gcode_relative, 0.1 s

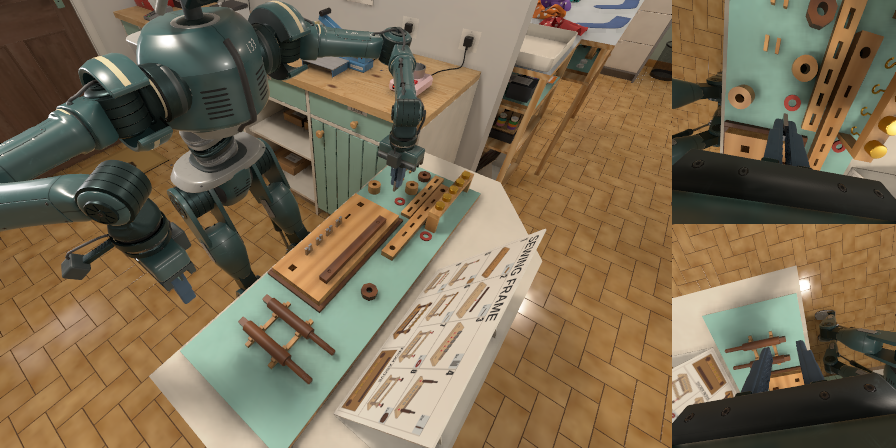R 372 -370 242, 0 0 -100, -100 0 0, 34. L 438 230 102, 0 0 -100, 100 0 0, 5. Base. Camera 762 -433 712, -43 52 -74, 78 62 -2

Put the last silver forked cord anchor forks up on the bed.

T2 G91 G1 X-7.9 Y-21.0 Z0.6 A0.0 B0.0 C0.0 S0.4
